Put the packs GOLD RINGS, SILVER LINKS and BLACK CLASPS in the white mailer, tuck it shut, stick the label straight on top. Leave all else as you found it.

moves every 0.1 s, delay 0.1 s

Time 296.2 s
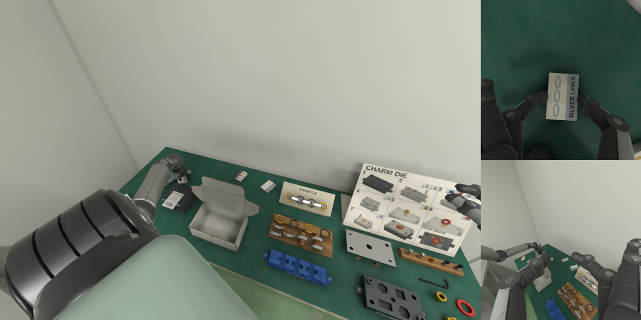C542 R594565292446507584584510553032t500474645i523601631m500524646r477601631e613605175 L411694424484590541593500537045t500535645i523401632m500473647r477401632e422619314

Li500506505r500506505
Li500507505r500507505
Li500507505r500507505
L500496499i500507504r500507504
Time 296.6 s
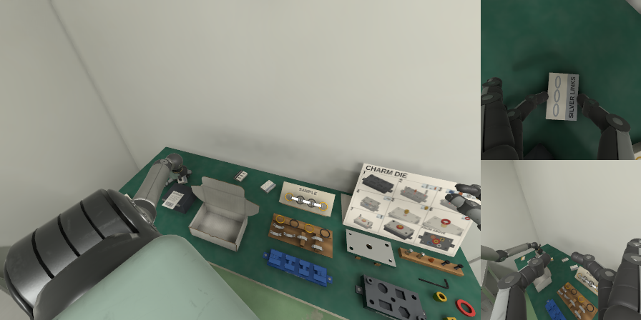C542 R594565292446507584584510553032t500474645i523601631m500524646r477601631e613605175 L411694424484590541593500537044t500535645i523409638m500473647r477409638e422619314

L500484499i500506504r500506504
L502469498501501501500
L509458494505503501500i500504502m500517495r500504502e492507483
L516455487508507501500i500501501r500501501
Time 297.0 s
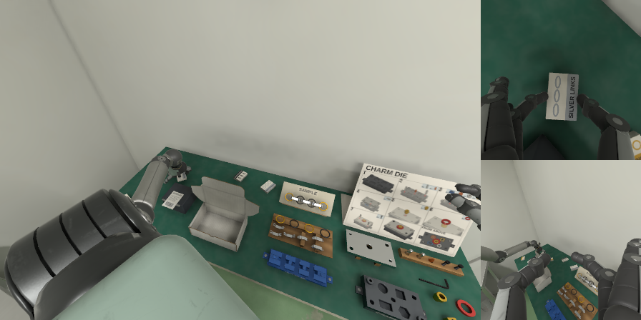C542 R594565292446507584584510553032t500474645i523601631m500524646r477601631e613605175 L412685423484589542593500536044t500535645i523415642m500473647r477415642e421619312

L516458472511512502500
L510466458511516502500
L494480447507517501500i500497498r500497498e484513444
L478492442503516499500e483506449
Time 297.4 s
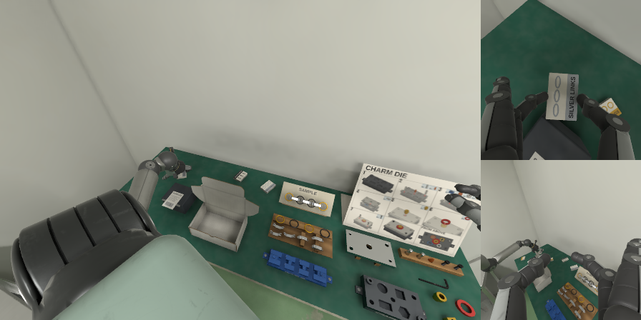C542 R594565292446507584584510553032t500474645i523601631m500524646r477601631e612605175 L417669410491581558599499517044t500535645i523415642m500473647r477415643e416627293

L471499441500515498500e484500452
L472501440499515499500e484496453
L480501439500517499500e485493452
L493501438500519499500
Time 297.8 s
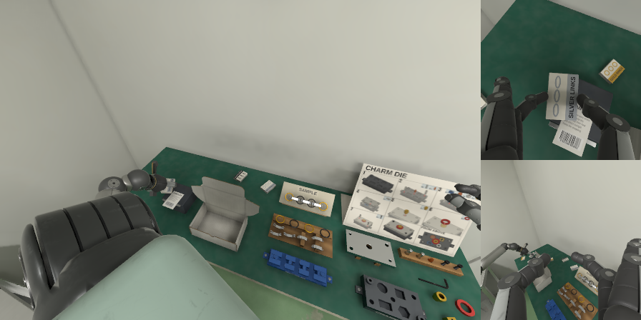C542 R594565293446507584584510553032t500474645i523601631m500524646r477601631e613605175 L406668385505581559600498494044t500535645i523414642m500473647r477414642e409627271

L518500446500519499500
L540500458500518499500e497494467
L554500469500517500500e496493476
L560501475500516500500e502498483
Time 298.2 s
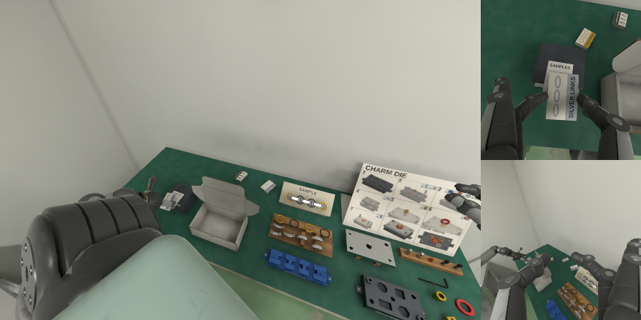C542 R594565293446507584584510553032t500474645i523601631m500524646r477601631e613605176 L417668364521581556594498467044t500535645i523414642m500473647r477414642e406625253

L562501477500516500500e509503489
L561501477500515500500
L561500477500515500500
L560499477500515500500e503502499
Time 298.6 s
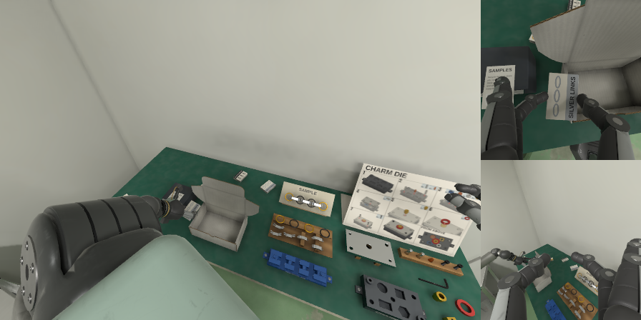C542 R594565293446507584584510553032t500474645i523601631m500524646r477601631e613605175 L444669353532581549584499446044t500535645i523414642m500473647r477414642e409625246

L559499478500515500500e496498502
L557500479500515500500e501502505
L545499483500512499500e507506506
L533499488500508499500e507507505
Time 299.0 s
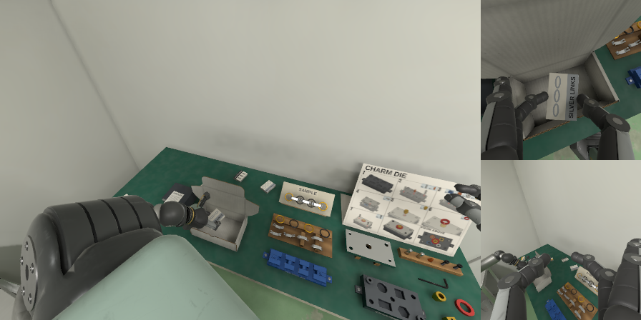C542 R594565293446507584584510553032t500474645i523601631m500524646r477601631e613605176 L470670344541581541571500429044t500535645i523414642m500473647r477414642e410626247

L516499494500504500500
hold
hold
L498500499500500499500
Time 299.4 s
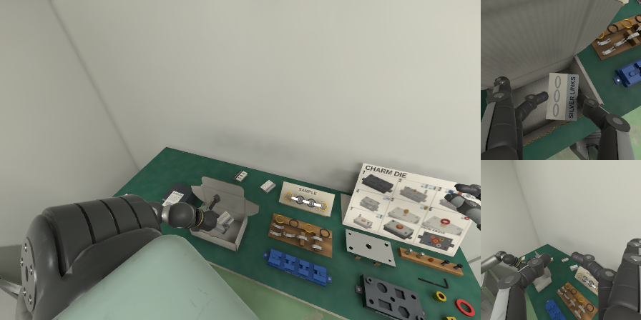C542 R594565293446507584584510553032t500474645i523601631m500524646r477601631e612605175 L476669342543581539567500426044t500535645i523414642m500473647r477414642e412628248

hold
hold
L499499500
hold
L500505501498496502500
